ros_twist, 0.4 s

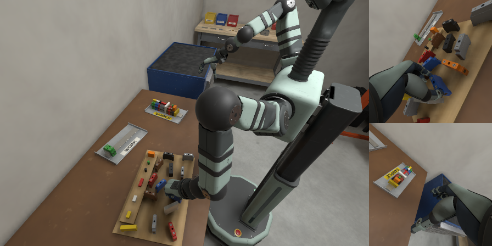R 460 -87 278, 0 0 -100, 100 0 0, 81, tips 13 -10 103, 18 89 104, 3 89 105, -11 90 102. L 251 478 55, -1 0 -100, -99 -12 1, 24, tips 13 -14 104, 12 -64 105, 5 -37 59, -8 -34 53. Base. Camera 72 726 718, 40 -62 -68, -82 -58 5

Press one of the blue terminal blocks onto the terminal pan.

right_twist: {linear: {x: 0.000, y: 0.001, z: 0.000}, angular: {x: 0.00, y: 0.00, z: 0.00}}
right_gripper: {position: 0.081}
right_thumb: {thumb_x: 0.000, thumb_y: 0.000, thumb_z: 0.000}
right_index: {index_x: 0.000, index_y: 0.000, index_z: 0.000}
right_middle: {middle_x: 0.000, middle_y: 0.000, middle_z: 0.000}
right_ring: {ring_x: 0.000, ring_y: 0.000, ring_z: 0.000}
left_twist: {linear: {x: 0.062, y: -0.002, z: 0.127}, angular: {x: 0.00, y: 0.00, z: 0.00}}
left_gripper: {position: 0.009}
left_thumb: {thumb_x: 0.000, thumb_y: 0.000, thumb_z: 0.000}
left_index: {index_x: 0.001, index_y: 0.002, index_z: 0.000}
left_middle: {middle_x: 0.000, middle_y: 0.000, middle_z: -0.008}
left_ring: {ring_x: 0.000, ring_y: 0.000, ring_z: -0.007}
cmd_vel: {linear: {x: 0.000, y: 0.000}, angular: {z: 0.000}}
